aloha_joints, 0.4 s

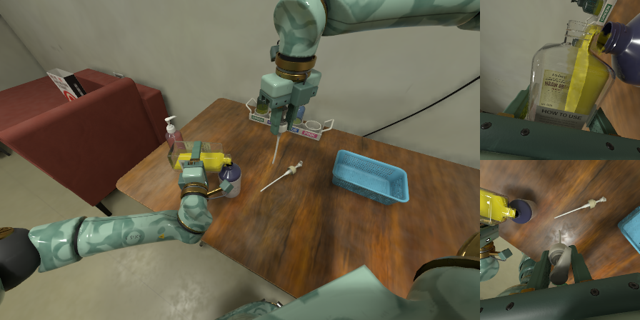R joints 141 47 -122 112 -94 98 -162, 450 -236 301, -2 0 -100, 13 -99 0, 29. L joints 73 15 -105 103 -6 -95 -137, 555 -39 171, 96 -28 1, 1 -1 -100, 72. Torso joints 273. Base. Head -20 48. Camera 167 -27 556, 63 -23 -74, -34 -94 0
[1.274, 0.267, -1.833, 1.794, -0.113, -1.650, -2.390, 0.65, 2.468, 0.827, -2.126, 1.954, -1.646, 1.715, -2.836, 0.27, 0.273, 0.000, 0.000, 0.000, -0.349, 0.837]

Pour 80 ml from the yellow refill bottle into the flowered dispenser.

[1.177, 0.302, -1.764, 1.757, -0.200, -1.518, -2.110, 0.60, 2.468, 0.827, -2.126, 1.954, -1.646, 1.715, -2.835, 0.22, 0.273, 0.000, 0.000, 0.000, -0.347, 0.837]
